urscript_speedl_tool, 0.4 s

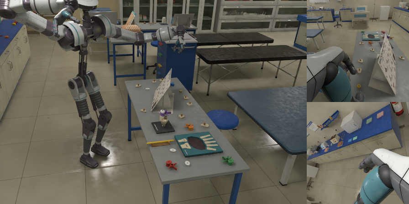R -500 392 1680, 55 35 -76, -82 43 -39, 119, tips 21 -14 152, 30 130 154, 6 130 155. L 260 847 2715, -40 88 -26, -53 1 85, 33, tips 23 -21 137, 24 -94 139, 9 -54 93. Base. Camera 1210, 2 46 89, 100 -3 0

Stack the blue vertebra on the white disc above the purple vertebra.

speedl(in_tool([0.000, 0.000, 0.000, 0.00, 0.00, 0.00]), a=5) # right
rq_move(0) # right
set_thumb([0.000, 0.000, 0.000]) # right
set_index([0.000, 0.000, 0.000]) # right
set_middle([0.000, 0.000, 0.000]) # right
speedl(in_tool([0.000, 0.000, 0.000, 0.00, 0.00, 0.00]), a=5) # left
rq_move(185) # left
set_thumb([0.000, 0.000, 0.000]) # left
set_index([0.000, 0.000, 0.000]) # left
set_middle([0.000, 0.000, 0.000]) # left
set_base([-0.016, 0.034, -0.013])
